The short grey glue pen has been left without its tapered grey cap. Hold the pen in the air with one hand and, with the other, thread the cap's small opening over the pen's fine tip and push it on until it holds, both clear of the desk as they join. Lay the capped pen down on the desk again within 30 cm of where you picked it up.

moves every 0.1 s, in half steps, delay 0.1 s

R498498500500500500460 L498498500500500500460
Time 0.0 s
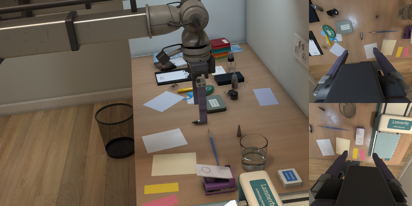C528 R515628469500600500507500400080e490565469 L519628562500600500507500400080e494565560

R502498506500498498460 L498498500500500498500
R506498514502496496460 L500498500500500496500
R515496530504494490500 L500496498500500492500
R524496549505490484462 L500496498500500488500
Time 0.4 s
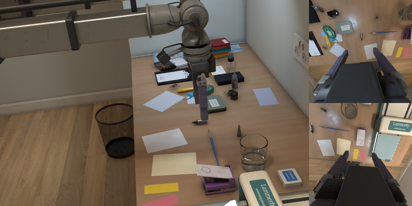C528 R516628471502600501509501400069e490565470 L519628562502600500507500400077e493565560

R536494567507486478500 L502494498501502482500
R544490579509482474500 L504492498501502478500
R547486586511480472500 L504490498501500476500
R549482588511480470500 L504488496503500476500
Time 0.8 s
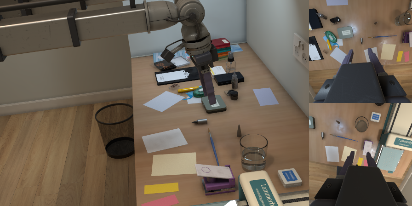C528 R524627486517598507520504402036e488565478 L520627561515599500506499400041e487565559

R549478592511480470500 L504486496503502474500
R549474592511480470500 L504482496501502474500
R549472590511480470500 L504480498501500476500
R549468590509480470500 L504478498501500476500
